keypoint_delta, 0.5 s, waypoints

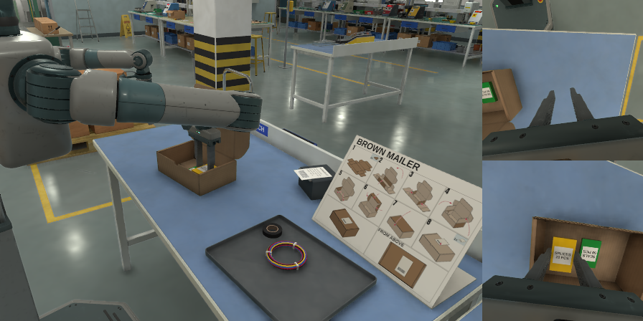R -124 626 1226, 0 100 0, -69 0 72, 55. L -395 543 1516, 0 100 -1, -69 1 73, 40. Base. Camera 684, 1 43 90, 100 -1 0

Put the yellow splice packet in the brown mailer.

R500541499508500493492500510 L500500500 B500500500
